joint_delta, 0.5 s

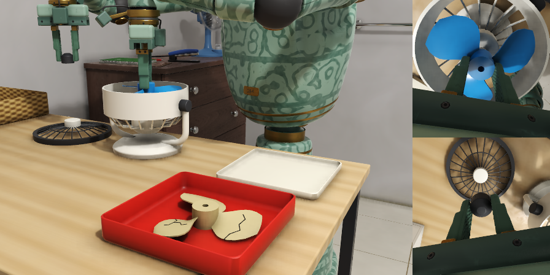R joints 86 26 -58 74 125 -142 -141, 585 -198 951, -1 0 -100, -84 55 0, 28. L joints 87 14 -75 87 120 -125 75, 501 29 906, 0 -1 -100, -62 -78 0, 34. Torso joints 249. Base. Camera 969 819 1031, -61 -75 -27, -78 63 0

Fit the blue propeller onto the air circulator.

R500500500500501500501491 L483502499501478510491491 B500500500
